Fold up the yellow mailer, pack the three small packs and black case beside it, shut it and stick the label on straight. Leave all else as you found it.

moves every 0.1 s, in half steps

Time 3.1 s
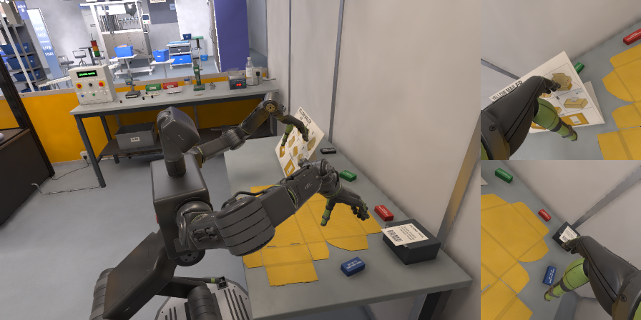C528 R562641414500600501595500532096t515488623i521606624m504606625r487607622l472604602e492583347 L548631535499600500405499468096t515512623i521394624m504394625r487393622l472396602e478633558

R497498500 L497498500
R497494500 L497494500
R497484500e500486500 L497484500e500486500
R499470502e502472501 L497472500e500474500
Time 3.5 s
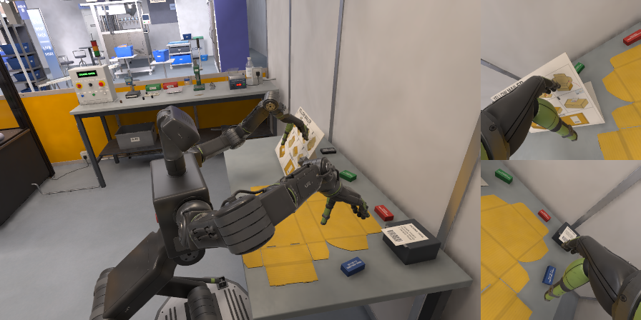C528 R562639414499600501595500532096t515488623i521606624m504606625r487607622l472604602e492582347 L548629535499600500405499468096t515512623i521394624m504394625r487393622l472396602e479632558

R499458502e502460501 L497460500e500462500
R497450500e499456502 L499452502e501454498
R497446500e497456500 L499446502e501450498
R497452500e500460500 L497452500e501456498
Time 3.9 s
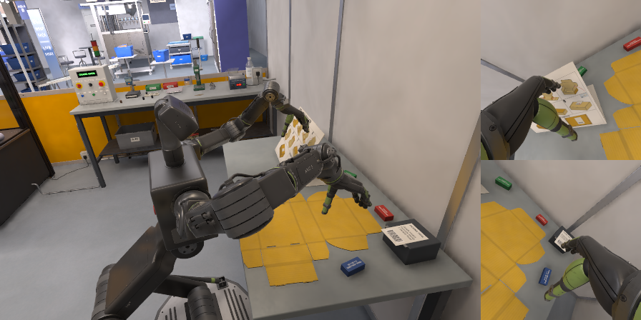C528 R562629414500600500595500532096t515488623i521606624m504606625r487607622l472604602e492573347 L548618535499600500405499468096t515512623i521394624m504394625r487393622l472396602e479622558

R497458500e502460501 L497458500e501460498
R499458502e502458501 L497458500e500460500
R499458502e502458501 L497458500e500460500
R497456500e500458500 L497456500e500460500
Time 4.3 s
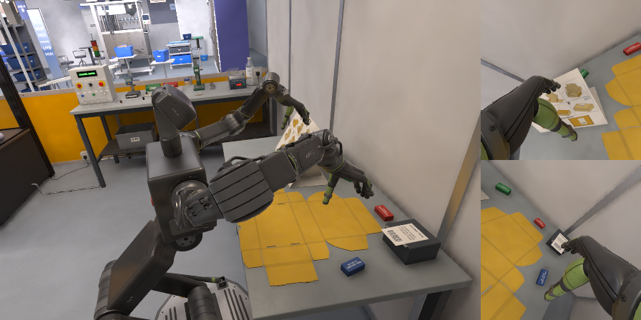C528 R563621415500600501595500532096t515488623i521606624m504606625r487607622l472604602e492564347 L548611535499600500405499468096t515512623i521394624m504394625r487393622l472396602e479613558

R497454500e500458500 L497456500e500458500
R497456500e500458500 L497456500e500458500
R497458500e502460501 L497458500e500460500
R497460500e502460501 L499460502e500462500
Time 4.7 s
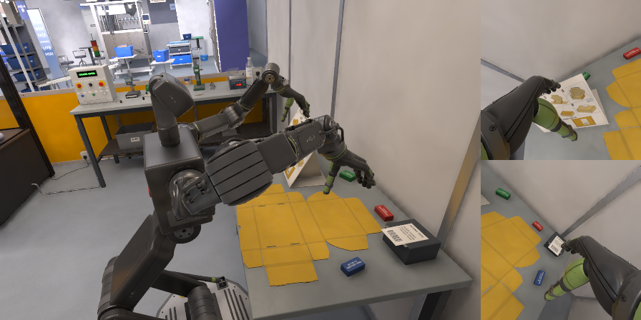C528 R562611414500600501595500532096t515488623i521606624m504606625r487607622l472604602e492556347 L548601535499600500405499468096t515512623i521394624m504394625r487393622l472396602e479604558

R497458500e502460501 L497458500e500460500
R497460500e503460500 L497460500e499462502
R497470500e504462501 L497470500e497470503
R497486500
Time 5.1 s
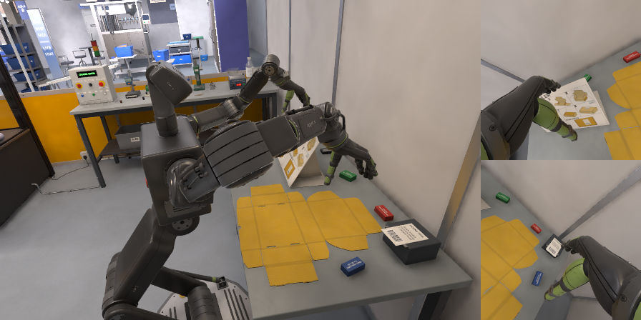C528 R563604414500600501595500532096t515488623i521606624m504606625r487607622l472604602e492547347 L548594535499600500405499468096t515512623i521394624m504394625r487393622l472396602e479596558

hold
L496498502
R497494500
hold
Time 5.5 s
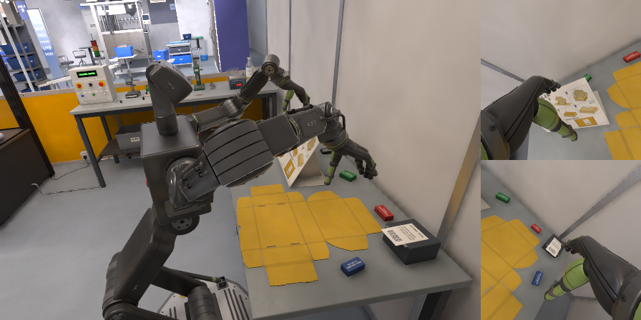C528 R563604414499600501595500532096t515488623i521606624m504606625r487607622l472604602e492547347 L548594535499600500405499468096t515512623i521394624m504394625r487393622l472396602e478596558

hold
B495498502
B484494506
B470490511
